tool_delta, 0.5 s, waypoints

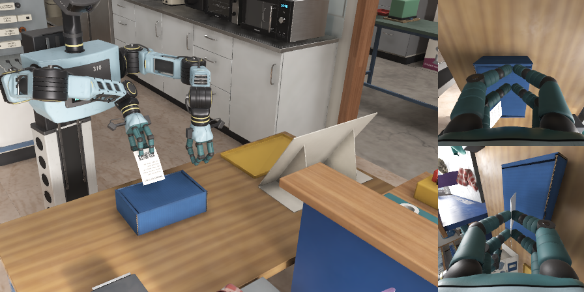R -216 698 1304, 39 71 -59, -39 71 59, 0, tips 19 -6 129, 19 6 129, -19 6 129, -19 -7 130. L -39 721 1309, 0 100 0, 55 0 -84, 0, tips 18 10 129, 19 -5 128, -19 -7 129, -19 9 129. Base. Camera 890, 2 45 89, 100 -3 0

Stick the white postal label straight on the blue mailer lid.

R503470544500499497501t500508496i500492497m500495498r500508497 L500500500t500490496i500515493m500515492r500485492 B500500500
